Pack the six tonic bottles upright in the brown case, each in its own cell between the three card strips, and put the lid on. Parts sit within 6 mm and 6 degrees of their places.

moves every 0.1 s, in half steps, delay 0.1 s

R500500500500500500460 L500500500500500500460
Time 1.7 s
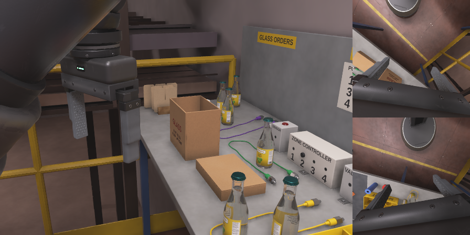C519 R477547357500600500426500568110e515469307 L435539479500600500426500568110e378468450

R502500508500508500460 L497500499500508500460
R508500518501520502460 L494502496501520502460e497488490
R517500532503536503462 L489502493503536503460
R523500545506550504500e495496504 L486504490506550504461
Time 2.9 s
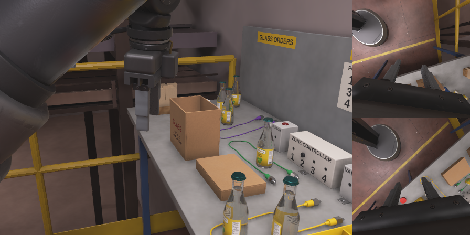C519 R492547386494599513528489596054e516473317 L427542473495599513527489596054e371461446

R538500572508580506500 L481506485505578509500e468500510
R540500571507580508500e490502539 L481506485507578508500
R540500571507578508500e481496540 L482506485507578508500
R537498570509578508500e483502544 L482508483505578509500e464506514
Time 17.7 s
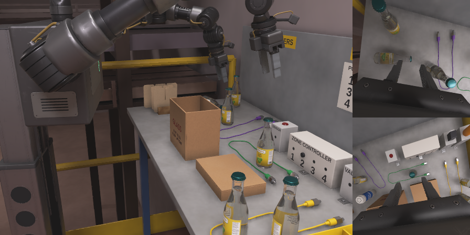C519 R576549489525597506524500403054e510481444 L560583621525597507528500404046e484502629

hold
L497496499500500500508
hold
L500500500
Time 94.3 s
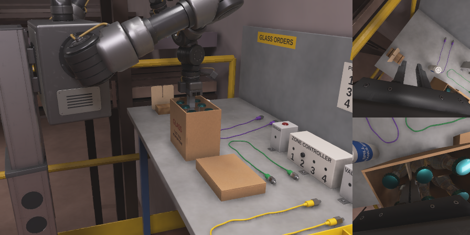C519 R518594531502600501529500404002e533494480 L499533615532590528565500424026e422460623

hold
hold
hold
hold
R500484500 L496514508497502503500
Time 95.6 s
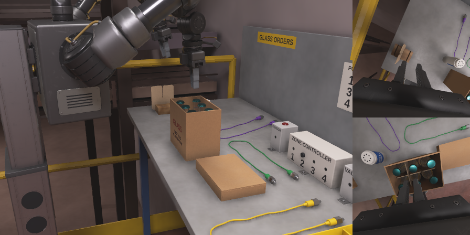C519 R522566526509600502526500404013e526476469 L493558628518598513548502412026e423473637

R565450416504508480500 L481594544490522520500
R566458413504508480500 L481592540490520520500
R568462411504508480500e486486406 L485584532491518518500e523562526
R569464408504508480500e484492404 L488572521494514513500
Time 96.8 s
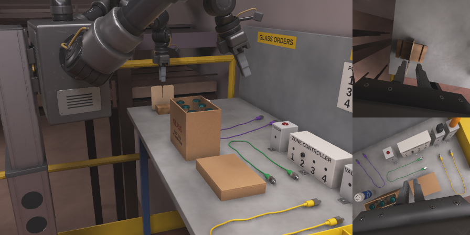C519 R555547482541591506514501401013e519473419 L488587639500600500529500404026e431495647

hold
R500500500
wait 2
L499516503497500499494
L498532507495500497500
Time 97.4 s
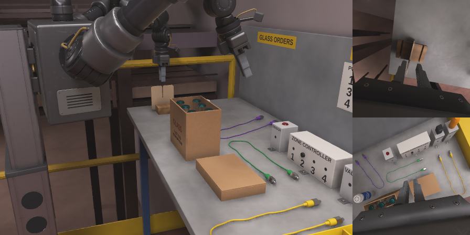C519 R556548482542591506513500401013e519473419 L488587639500600500529500404026e431495647

L498546507495500497500e497542518
L499546504496500499500e501546516
L501538502e502538512
L500524500
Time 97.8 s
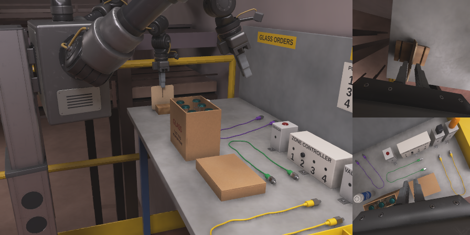C519 R556548482542591506513500401013e519473419 L487596640501600497529497404020e430502650

hold
L499502498
hold
L500500500500500500480
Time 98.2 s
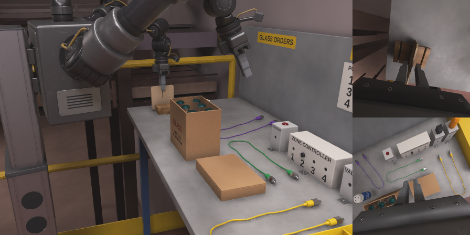C519 R556548482542591506513500401013e519473419 L488598640501600497529497404020e431505651

hold
hold
hold
hold
hold
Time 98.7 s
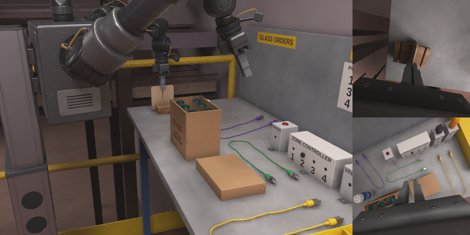C519 R556548482542591506513500401013e519473419 L488598640501600497529497404002e431505651

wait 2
R501488515508496504517 L500484500
R503476535518492509500 L497464499
R506460557530488515500 L491442486
R509452573538484521500e506518479 L482432470
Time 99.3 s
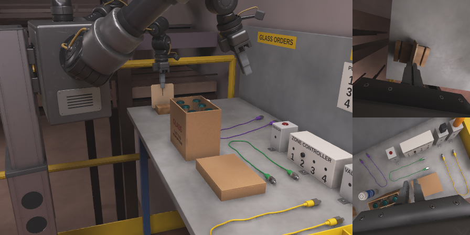C519 R556545485539591512516506401017e519474417 L488595640501600497529497404002e430503651

R516448594547480527500e515526489 L471424450
R526452605551478528500 L461422439
R543476606554478529500 L458422434e467448488
R556502602554478529500 L459420431498500501500e468434479
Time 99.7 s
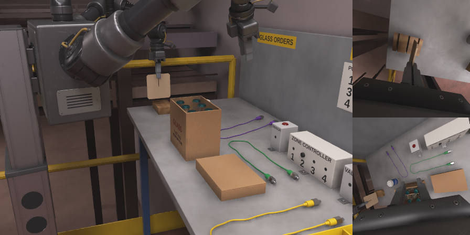C519 R559536503520588542524537410030e522479415 L482580631501600497529497404002e424495650

R559520603554478531500 L467420424496500499500e469434476
R547522605556476530500 L482422418489498497500e472450480
R510516608555478528500 L516434415472498490500e480484496
R471508606555478528500 L549444411455496483500e492520513
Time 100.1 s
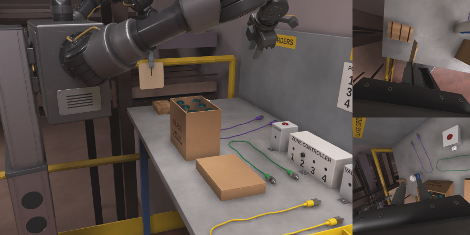C519 R569537523494569573525571435030e534495421 L476564617503600494529494405002e418483646

R427492585554478531500 L570450412445496480500
R397484559554478531500 L579450413443496479500
R393490533552478530500 L584448414445494478500
R403508519549480528500 L585446413445494478500
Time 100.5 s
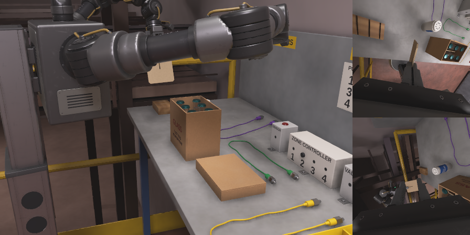C519 R558537541471535589515594468030e540515422 L488554599515592463529460413002e417489649

R435526513542484524500 L589444418445494478500
R464536514531488517500 L592442426442496477500
R484528516518492511500 L597440435442494477500e539568510
R490512514 L598440445443494479500e546568504
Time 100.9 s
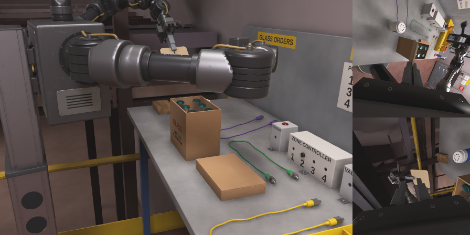C519 R544541544458504591502600497030e541535421 L505542582528569433523428435002e423500652

L600438459445494478500
L598446472444494476500
L574492489446494477500
L542544501450494481500
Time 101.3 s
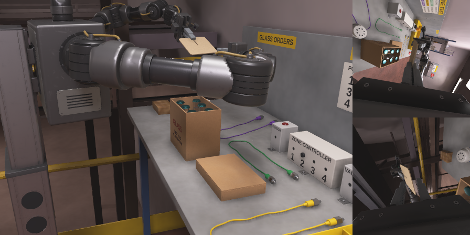C519 R543542545456500590500600500030e542538423 L524530574538535415512406467002e433514652

L517564507459494484500
L504556507468494487500
L500534500480496492500
L501520497490498495500
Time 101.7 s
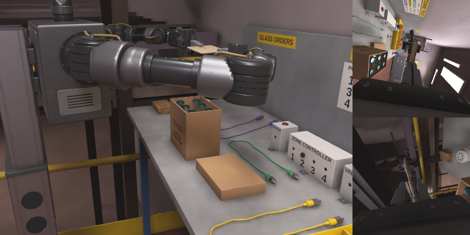C519 R543542546456500590500600500030e542538423 L529540574543505410502400495002e434536653

L503508497496500499500
R500500500 L502504499
L501500502500500500500
L498500501
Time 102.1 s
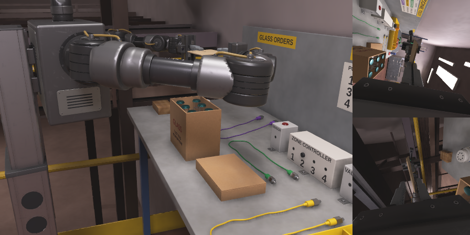C519 R543542545456500590500600500030e542538423 L530542573544500410501400500002e434541653

hold
hold
hold
hold
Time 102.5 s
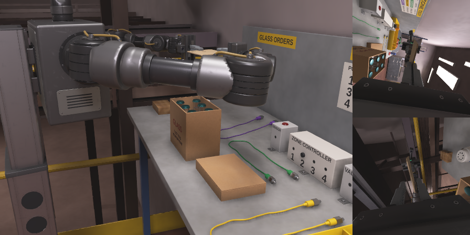C519 R543542546456500590500600500030e542538423 L529542574544500410500400500002e433540653

R495500510500500500490
R490500520
R486500528
R486500528
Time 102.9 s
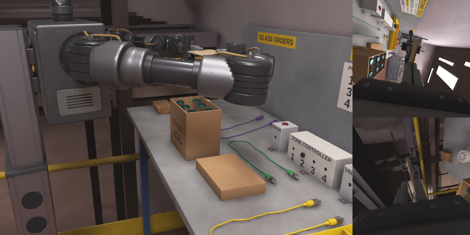C519 R542542548456500590500600500020e542538424 L529542573544500410500400500002e433540653

R488500523
R492500513
hold
hold
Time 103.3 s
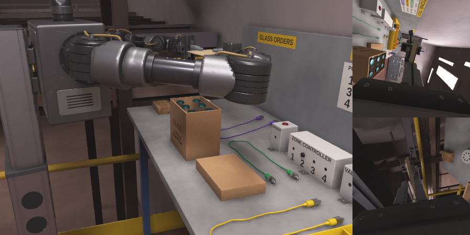C519 R540542552456500590500600500020e543539428 L530542574544500410500400500002e433540653

hold
R500500500500500500480
hold
hold
hold
